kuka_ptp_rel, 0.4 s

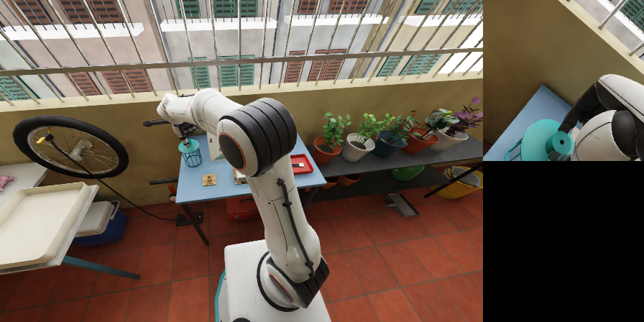R joints -32 23 90 -40 42 37, 677 328 1061, 0 0 -100, 100 6 0, 13, tips 21 42 176, 22 92 177, 9 62 91, -14 59 81, -30 58 74. Torso joints 551. Base. Head -9 49. Camera 19 146 1615, 65 -10 -75, -15 -99 0

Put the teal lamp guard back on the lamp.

PTP_REL {A1 0.05, A2 -0.64, A3 -0.62, A4 0.49, A5 1.26, A6 -1.42}
GRIP(0.5)
SET_middle({middle_x 0.0, middle_y 1.3, middle_z -0.6})
SET_ring({ring_x 0.2, ring_y 1.0, ring_z -1.0})
